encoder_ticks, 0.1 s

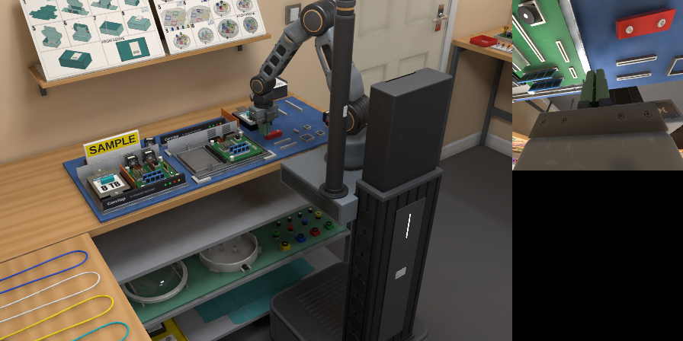R joints -20 17 129 -1 34 22, 386 118 943, 0 -1 -100, -1 -100 1, 2. Torso joints 536. Base. Camera -1029 1065 1810, 72 -46 -52, -55 -83 -2
1819,2243,3511,2037,2439,2295,2,536,0,0,2048

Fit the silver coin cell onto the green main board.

1749,2267,3487,2045,2439,2358,0,536,0,0,2048
